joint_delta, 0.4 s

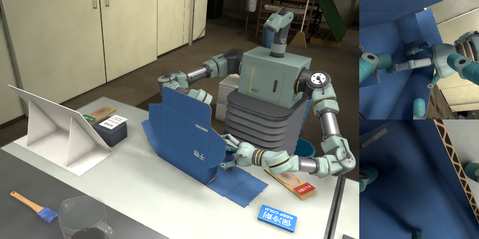R joints 76 30 -77 107 -143 124 96, 464 -114 17, 0 -1 -100, -43 90 -1, 123, tips 0 -65 147, 61 35 147, -64 33 146. L joints 52 36 -50 90 -73 66 -76, 524 29 113, 0 -98 -20, 11 -20 97, 79, tips 0 48 147, 41 -23 147, -42 -24 146. Torso joints 260. Base. Camera 1427 499 803, -70 -52 -49, -61 79 4

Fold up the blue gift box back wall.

R496502505488521499483500t500492499i499501500m508500501 L521470485412508596335504t500500500i501491500m500499500 B500500500
